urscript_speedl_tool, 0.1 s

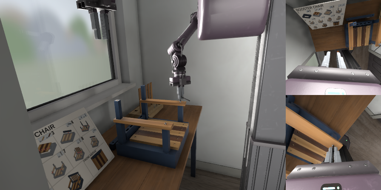R 200 308 939, 2 100 -8, 96 1 27, 5. L -126 -38 555, 0 100 0, 61 0 79, 20. Base. Camera 546, -2 29 96, 100 7 0

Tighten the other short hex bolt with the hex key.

speedl(in_tool([0.000, 0.000, 0.000, 0.00, 0.00, 0.00]), a=5) # right
rq_move(209) # right
speedl(in_tool([0.000, 0.000, 0.000, 0.00, 0.00, 0.00]), a=5) # left
rq_move(208) # left
set_base([0.000, 0.000, 0.00])
